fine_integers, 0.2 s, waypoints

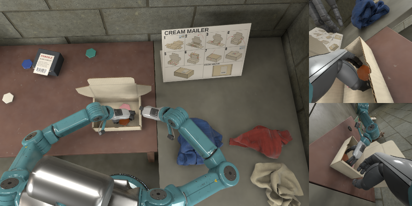R 465 -184 142, 31 4 -95, 18 98 10, 29, tips 15 25 124, 21 69 126, 4 69 126. L 456 -48 20, 0 0 -100, -37 93 0, 59, tips 15 -9 124, 21 -83 125, 4 -84 125. Base. Camera 96 -231 1384, 32 3 -95, 7 -100 0
46462,-18400,14247,2779,28192,1002,2896,1519,2506,12399,2073,6897,12554,390,6907,12570,45621,-4832,1954,-5863,30828,-2,5941,1492,-910,12432,2124,-8340,12538,365,-8361,12521,0,0,0

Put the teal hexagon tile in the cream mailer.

46459,-18359,14230,2779,28191,1007,2895,1512,2549,12480,2070,6903,12552,392,6927,12577,45623,-4828,2204,-6119,30797,9,6166,1504,-825,12430,2124,-8534,12538,367,-8540,12523,-1,29,2
